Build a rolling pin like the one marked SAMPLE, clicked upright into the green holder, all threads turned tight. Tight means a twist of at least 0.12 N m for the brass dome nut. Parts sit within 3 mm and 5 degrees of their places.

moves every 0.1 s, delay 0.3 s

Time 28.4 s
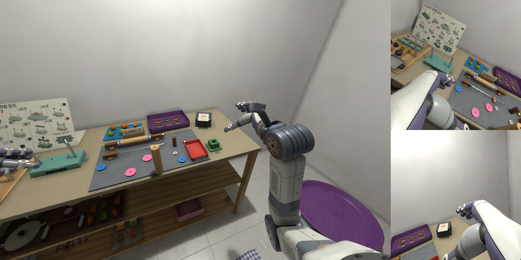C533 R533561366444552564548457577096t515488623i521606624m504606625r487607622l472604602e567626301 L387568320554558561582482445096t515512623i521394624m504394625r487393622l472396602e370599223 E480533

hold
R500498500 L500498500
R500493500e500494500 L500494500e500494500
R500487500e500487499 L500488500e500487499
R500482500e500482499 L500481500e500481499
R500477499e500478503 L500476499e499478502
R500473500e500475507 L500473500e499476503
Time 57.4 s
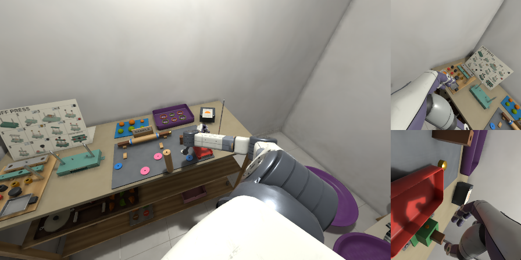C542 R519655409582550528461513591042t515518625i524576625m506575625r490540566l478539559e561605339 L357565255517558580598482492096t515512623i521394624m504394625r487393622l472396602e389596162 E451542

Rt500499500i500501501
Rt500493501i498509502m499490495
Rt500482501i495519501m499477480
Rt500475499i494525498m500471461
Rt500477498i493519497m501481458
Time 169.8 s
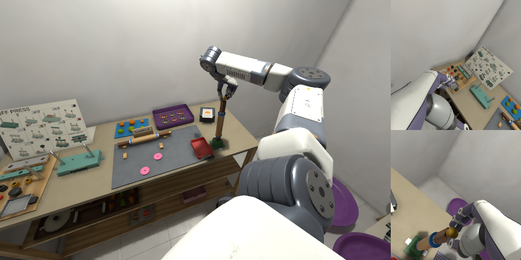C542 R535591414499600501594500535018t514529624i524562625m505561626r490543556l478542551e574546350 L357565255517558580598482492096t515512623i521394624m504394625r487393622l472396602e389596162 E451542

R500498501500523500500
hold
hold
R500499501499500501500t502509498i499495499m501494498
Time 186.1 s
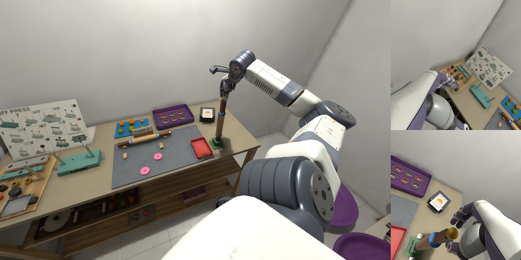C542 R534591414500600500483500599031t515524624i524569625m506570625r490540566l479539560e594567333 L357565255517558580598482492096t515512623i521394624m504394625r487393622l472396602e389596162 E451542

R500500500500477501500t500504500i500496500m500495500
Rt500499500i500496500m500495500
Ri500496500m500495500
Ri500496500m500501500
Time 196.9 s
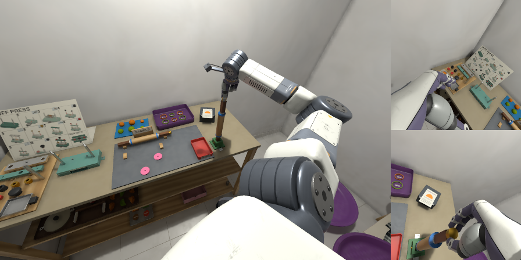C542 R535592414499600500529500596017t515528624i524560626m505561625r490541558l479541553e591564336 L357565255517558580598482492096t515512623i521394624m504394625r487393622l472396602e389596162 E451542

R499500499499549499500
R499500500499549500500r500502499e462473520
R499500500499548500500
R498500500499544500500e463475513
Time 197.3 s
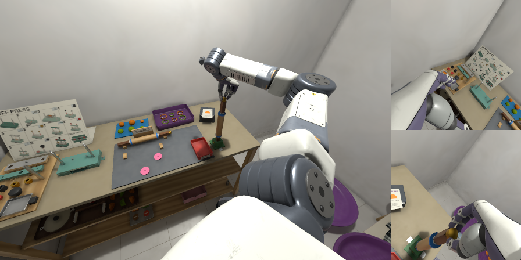C542 R535592414499600501585500552017t515528624i524560625m506561625r490542556l478542551e580551346 L357565255517558580598482492096t515512623i521394624m504394625r487393622l472396602e389596162 E451542

R498500500499537501500e468476509
R499499500500523501500
hold
hold
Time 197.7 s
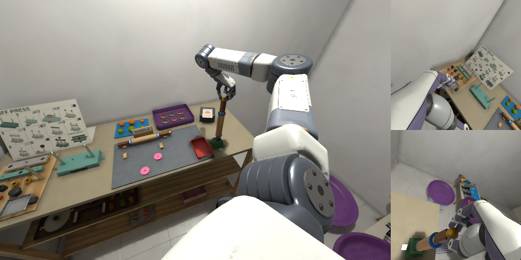C542 R535592414500600500600500495017t515528624i524560626m506561625r490543556l478542551e564541354 L357565255517558580598482492096t515512623i521394624m504394625r487393622l472396602e389596162 E451542

Rt502507498i498494498m500496498
Rt501503500i499498500m500499500
R498500501500497500500t500499500i500501500m500501500
R498501500500492500500t500497500i500503500m500503500
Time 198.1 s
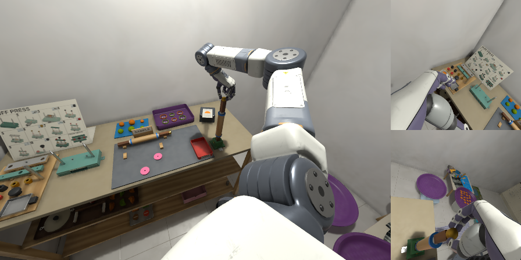C542 R535592414500600500597500475017t515528624i524560626m506561625r490543556l478542551e559537355 L357565255517558580598482492096t515512623i521394624m504394625r487393622l472396602e389596162 E451542

R499501500500481500500t500495500i500504500m500504500
R500501500500469500500i500509499m500507499r500498504l500499501
R501501500500460500500t500498500i499508499m501507499r500499503l501498505e533521489
R501500500500454500500i499504500m501504500r500498507l500499504
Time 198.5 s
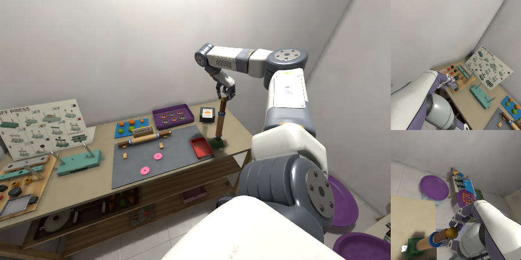C542 R534592414500600500599500484023t515526624i524564626m505564626r490543556l478542551e560537354 L357565255517558580598482492096t515512623i521394624m504394625r487393622l472396602e389596162 E451542

R501500500500452501500m501500500r500499504l500499503
R500499500500451501500i500498500m500499500r500500503l500500502
R500500500500451500500t500501500r500500502
R500500500500451500500r500499503l501500502
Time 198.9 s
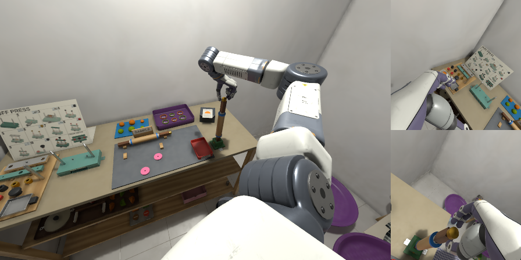C542 R534592414500600500590500543033t515523624i524571626m506571625r490541562l478540555e573545350 L357565255517558580598482492096t515512623i521394624m504394625r487393622l472396602e389596162 E451542

R500501500500452500500r500500502
R501501499500452500500r500500502l500500502
R501501499500451501500e516527479
R500501500500451501500
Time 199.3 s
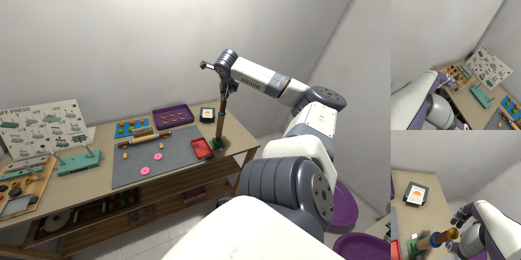C542 R534592414499600499539501592031t515524624i524570625m506570625r490540565l479540558e587559340 L357565255517558580598482492096t515512623i521394624m504394625r487393622l472396602e389596162 E451542

R500501500500452501500l501499501
R500500500500452500500t500505500i500495500m500495500e501504498
R500500500501456500500
R500500501501463501500i500495500m500495500
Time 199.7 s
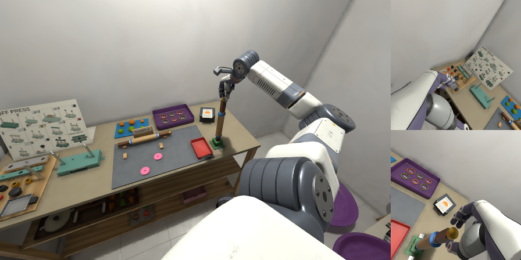C542 R534592414500600499469501595031t515524624i524570625m506570625r490540566l478540559e594569332 L357565255517558580598482492096t515512623i521394624m504394625r487393622l472396602e389596162 E451542

R500500501500478501500t500499500i500495500m500495500
R500500500500491500500t500499500i500495500m500495500
Ri500494500m500495500
Ri500499500m500498500
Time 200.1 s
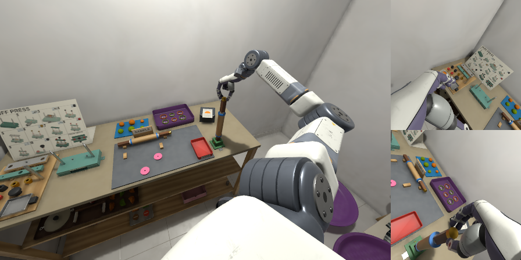C542 R535592414499600499422500562022t515527624i524564625m506565625r490540566l479539560e594568333 L357565255517558580598482492096t515512623i521394624m504394625r487393622l472396602e389596162 E451542

R500500500500502500500t501507499i499498499m500499499r500500499l500500499
R501500500500506500500t501512497i499496498m500497498r500500497l500500498
R501500500500518500500t501515496i499494497m500495497l501500497e503507495
R500500500500531500500t502513497i499493498r500500497
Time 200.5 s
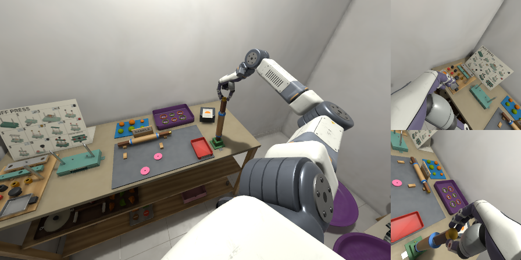C542 R535592414499600500419500559021t515526625i524561626m506561626r490540566l479539560e593567334 L357565255517558580598482492096t515512623i521394624m504394625r487393622l472396602e389596162 E451542

R500500500500541499500i499492498m499493498r500500497l501500497
R500500500499546499500r500500497e500499500
R499500500500548500500r500500497l500500498
R499500500500549500500r500500497l500500498
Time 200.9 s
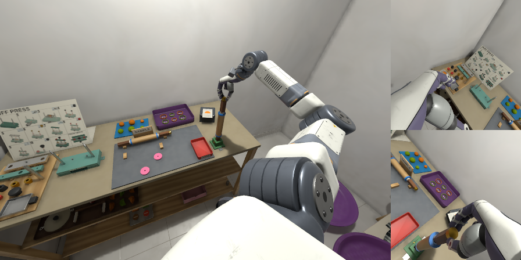C542 R535592414499600500443500582018t514528624i524561625m506561625r490540563l479539557e594569332 L357565255517558580598482492096t515512623i521394624m504394625r487393622l472396602e389596162 E451542

R499500500500549500500
R499500500500549500500t502513497r500501497l500501498
R499500500499550500500
R499500500499549499500
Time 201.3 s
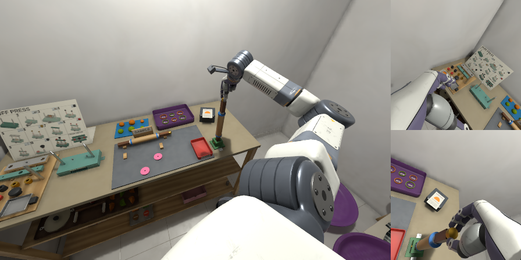C542 R535592414499600500510500600018t515528624i524561625m506561625r490540559l479539554e593566334 L357565255517558580598482492096t515512623i521394624m504394625r487393622l472396602e389596162 E451542

R499500500499549499500r499501499l500501499
R499500500499548500500e463470523
R499500500499549500500
R499500500499548500500r500502499l500501499
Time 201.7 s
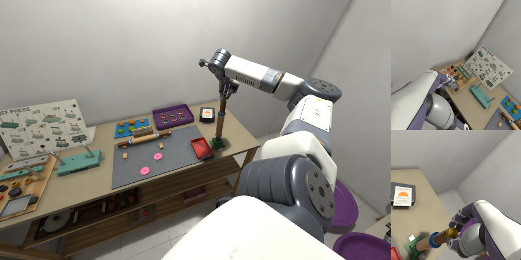C542 R535592414499600501573500568018t514528624i524561625m506561625r491541557l479540552e583554344 L357565255517558580598482492096t515512623i521394624m504394625r487393622l472396602e389596162 E451542

R498501500499544500500e462476515
R498500500499537500500e467476510
R499499500499523500500
hold
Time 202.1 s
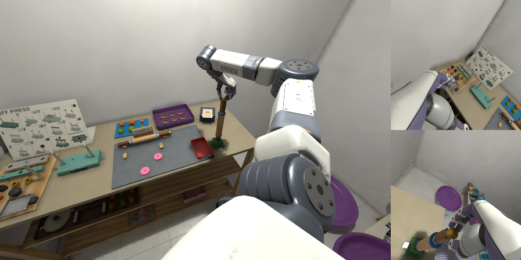C542 R535592414500600501599500513018t514528624i524560625m505561625r490542556l478541551e568544352 L357565255517558580598482492096t515512623i521394624m504394625r487393622l472396602e389596162 E451542

R499500501500502501500
hold
hold
Rt503510498i498494499m500495498
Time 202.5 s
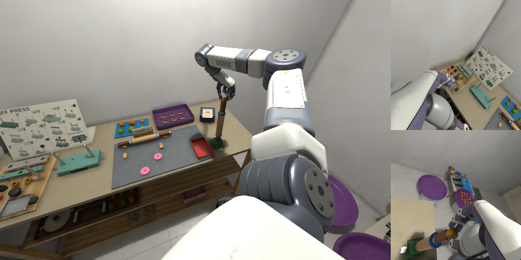C542 R535592414500600500597500477017t514529624i525561626m505561625r490543556l478542551e560538355 L357565255517558580598482492096t515512623i521394624m504394625r487393622l472396602e389596162 E451542

R499500500499499500500t501503499i499498499m500498499
R499501500500496500500t500499500i500501500m500501500
R499501500500492500500t500497500i500503500m500503500
R499501500500481500500t500495500i500505500m500505500
R500501500500470500500t501494500i500508499m500508499r500498504l500499504
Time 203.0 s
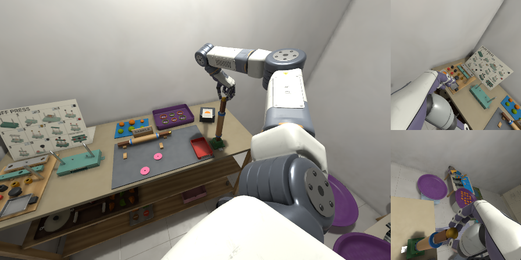C542 R535592414500600500597500477018t514528624i524561626m505562626r490543556l478542551e560538355 L357565255517558580598482492096t515512623i521394624m504394625r487393622l472396602e389596162 E451542

R500501500500460500500t501498500i499507499m501507499r500499503l500499503e533520488
R501500500500454501500i499503500m501503500r500498506l501498505
R501500500500452501500m500499500r500499504l500500503
R501500500500452500500i500499500r500500504l500500503
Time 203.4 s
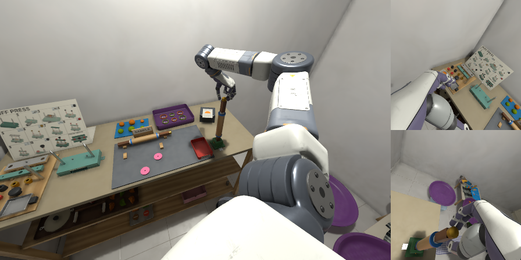C542 R535592414500600500600500504029t514523624i524567626m505568625r490543557l478541552e566540353 L357565255517558580598482492096t515512623i521394624m504394625r487393622l472396602e389596162 E451542

R500500499500452500500m500499500r500500502l500500502
R500500500500453500500t501505500i500495500m500496500r500499503l501499503
R500500500500457500500m500496500
R500501500500463500500t500505500i500495500m500495500
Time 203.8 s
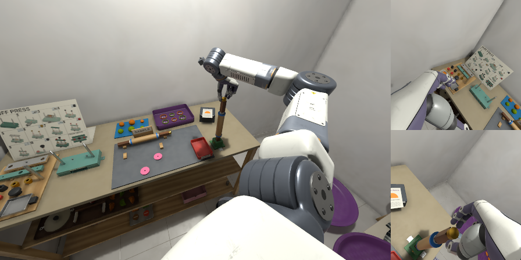C542 R534592414500600500574501567032t514523624i523570625m506570625r490541563l478540556e581552345 L357565255517558580598482492096t515512623i521394624m504394625r487393622l472396602e389596162 E451542

R500501500500478500500t500505500i500495500m500496500r500500501
R500500500500492500500t500499500i500495500m500496500
R500500500i500495500m500495500
Rt500508498i500497499m500498499
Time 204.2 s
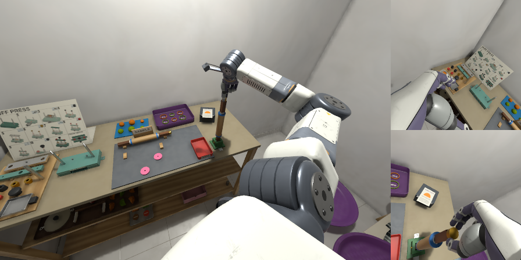C542 R534592414500600499520501598023t515528625i524565625m506566625r490540566l479539559e591564336 L357565255517558580598482492096t515512623i521394624m504394625r487393622l472396602e389596162 E451542

R500501500500503500500t502521494i499493497m500494497r500500497l500500498
R500500499500505500500t503532488i498488495m500489494
R500500500500508500500t503532487i497486495m500487494r500500497l501500497
R500500501500510500500t502527489i497487495r500500497
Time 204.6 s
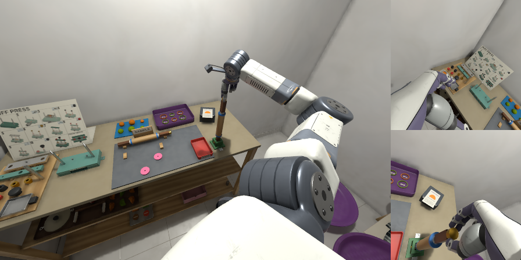C542 R535592414500600500513500599021t515527625i524561626m506562626r490540566l479539559e592565335 L357565255517558580598482492096t515512623i521394624m504394625r487393622l472396602e389596162 E451542

R501500501500511500500t502521493i498490497m499490496r500500497l501501498
R501500500500512500500r500500497l501501498
R501500500500512500500t504523492m499489496r500500497l500500498
R501500500500512500500t505526490i498489496m499487495l500500498
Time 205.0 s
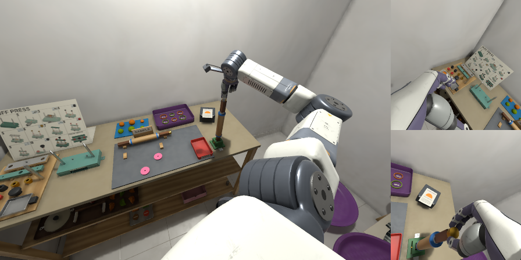C542 R534592414500600500523500597017t514531624i524561625m507563625r490540562l479539556e591563337 L357565255517558580598482492096t515512623i521394624m504394625r487393622l472396602e389596162 E451542

R501500500500512500500t506529488i497487495m499486493r500501497l500500498
R501500500500512500500t507530488i497486495m500485493l500501498
R501500500500512500500
R501500500500512500500r499501499l500501499
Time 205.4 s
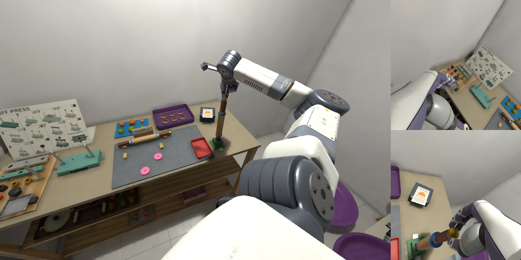C542 R535592414500600500540500592017t513531624i524561625m506563625r490540559l479540554e589560339 L357565255517558580598482492096t515512623i521394624m504394625r487393622l472396602e389596162 E451542

R501500500499512500500
R500500500499512500500
R500500500500512500500t509531487r500502499l500501499
R500500500500512499500
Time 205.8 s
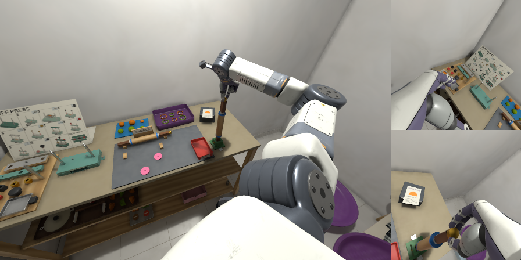C542 R535592414499600501555500583016t512530624i524560625m507563625r490541557l479541552e586557341 L357565255517558580598482492096t515512623i521394624m504394625r487393622l472396602e389596162 E451542

R501500500500512499500
R501500500500511500500t512531487
R501500500500507500500
R501500500499503500500
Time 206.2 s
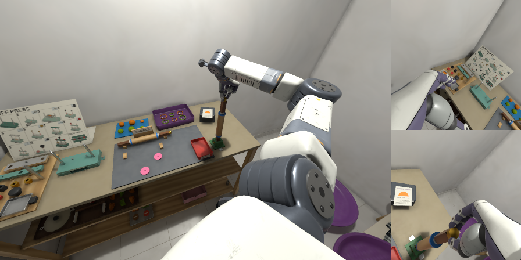C542 R535592414499600500567500574016t511531624i524560625m507563625r490543556l478542551e583554344 L357565255517558580598482492096t515512623i521394624m504394625r487393622l472396602e389596162 E451542

hold
hold
Rt510524491i498490496m499488495
R500500500500500500500t504508498i499497499m499496499
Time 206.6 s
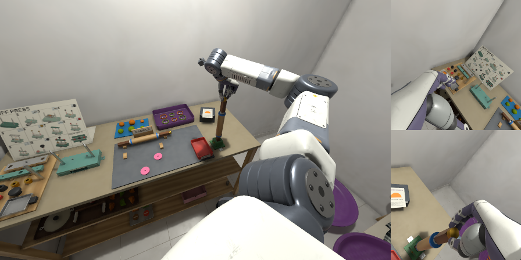C542 R535592414500600500576500565016t511531624i524560625m507563625r490543556l478542551e581552346 L357565255517558580598482492096t515512623i521394624m504394625r487393622l472396602e389596162 E451542

R500500500500497500500t500499500i500501500m500501500
R500500500500493500500t500497500i500503500m500503500
R501500499500486500500t500496500i500505500m501505500
R500500500500478500500t502494500i499509500m500508500r500498504l500498503
R500500500500471500500t503496500m500503500r500499504l500499503
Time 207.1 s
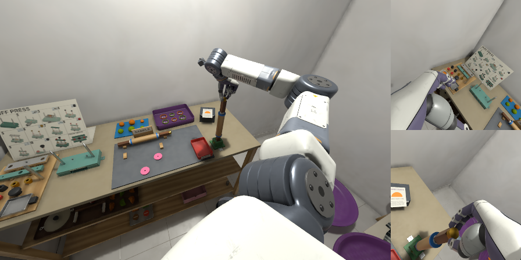C542 R534592414500600500574500568020t511528624i525561625m507565625r490543556l478542551e581552345 L357565255517558580598482492096t515512623i521394624m504394625r487393622l472396602e389596162 E451542

R500500500501467501500t503506500i499496500m499495500r500498509l501498508e518524482
R501500499501469501500t502506500i500496500m499495500
R500500500500473500500t501506500i500495500m500495500r500499505l501499505
R500501500500484500500t500499500i500495500m500495500
